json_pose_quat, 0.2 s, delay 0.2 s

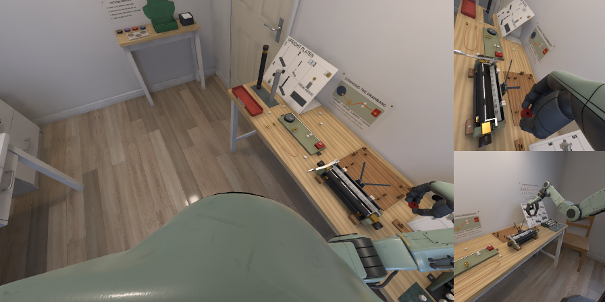R 356 -602 207, 0 -1 -100, 99 -11 0, 16, tips 20 38 148, 31 73 149, 8 73 150, -14 51 67. Base. Camera 99 10 801, 54 8 -84, 15 -99 0
{"arm": {"position": [0.356, -0.602, 0.207], "rotation": [0.002, 0.746, 0.666, -0.003], "gripper": 0.016, "thumb": [0.020, 0.038, 0.148], "index": [0.031, 0.073, 0.149], "middle": [0.008, 0.073, 0.150], "ring": [-0.014, 0.051, 0.067]}, "base": [0.000, 0.000, 0.000]}

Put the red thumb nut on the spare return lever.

{"arm": {"position": [0.420, -0.553, 0.212], "rotation": [-0.002, 0.644, 0.765, -0.001], "gripper": 0.001, "thumb": [0.021, 0.056, 0.143], "index": [0.030, 0.065, 0.147], "middle": [0.008, 0.063, 0.146]}}
